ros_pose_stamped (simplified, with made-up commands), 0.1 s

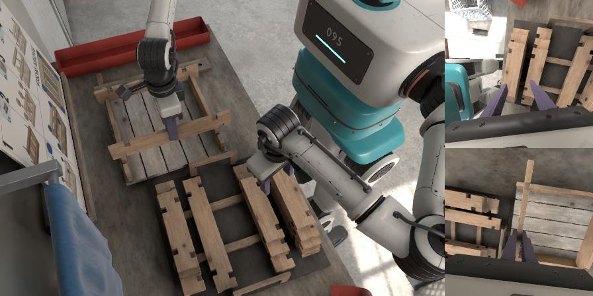R 502 -119 950, -1 4 -100, -14 -99 -4, 12. L 341 127 945, -17 -3 -99, 97 15 -17, 62. Base. Camera 658 411 1709, -27 -47 -84, -87 49 1
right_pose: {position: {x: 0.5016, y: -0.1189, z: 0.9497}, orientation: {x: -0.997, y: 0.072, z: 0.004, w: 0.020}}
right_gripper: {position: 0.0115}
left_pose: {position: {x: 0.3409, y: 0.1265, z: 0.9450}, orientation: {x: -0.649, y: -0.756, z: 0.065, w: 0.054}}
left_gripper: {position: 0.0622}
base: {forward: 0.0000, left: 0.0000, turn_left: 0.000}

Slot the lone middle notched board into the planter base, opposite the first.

right_pose: {position: {x: 0.5059, y: -0.1243, z: 0.9355}, orientation: {x: -0.997, y: 0.072, z: 0.000, w: 0.003}}
right_gripper: {position: 0.0005}
left_pose: {position: {x: 0.3218, y: 0.1461, z: 0.9381}, orientation: {x: -0.723, y: -0.690, z: 0.024, w: 0.025}}
base: {forward: -0.0002, left: 0.0000, turn_left: 0.000}
